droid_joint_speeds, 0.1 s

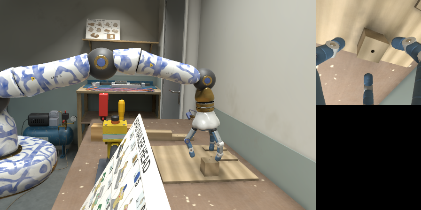R joints -4 66 -8 38 8 70 6, 734 18 86, 11 0 -99, 99 -12 11, 84, tips 0 -50 146, 43 25 146, -44 25 146. Torso joints 573. Base. Camera 444 -790 400, 14 97 -18, 99 -13 3

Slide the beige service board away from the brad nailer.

[-0.06, -0.67, -0.01, 0.92, -0.03, -0.24, -0.05, 0.41, 0.000, 0.000, 0.000, 0.000, 0.000, 0.000, 0.000, 0.000, 0.000, -0.001, 0.000, 0.000, 0.00]
